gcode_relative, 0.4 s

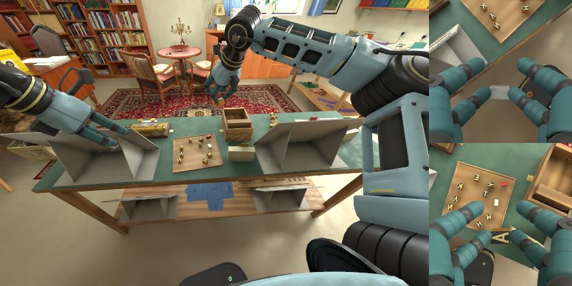R 595 -187 332, 46 9 -88, 19 -98 0, 32, tips 19 -24 131, 19 24 131, -19 18 131, -19 -17 131. L 472 139 331, 30 -36 -88, -77 -63 0, 32, tips 19 24 131, 19 -24 131, -19 -19 131, -19 16 130. Base. Head -18 45. Camera 132 -23 569, 68 -22 -70, -30 -95 0

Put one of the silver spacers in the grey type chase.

T1 G91 G1 X0.3 Y-0.3 Z-0.2 A0.0 B0.0 C0.0 S32.5
T2 G91 G1 X0.0 Y0.0 Z0.0 A0.0 B0.0 C0.0 S32.4
M100 (base) -20.2 -57.3 1.5
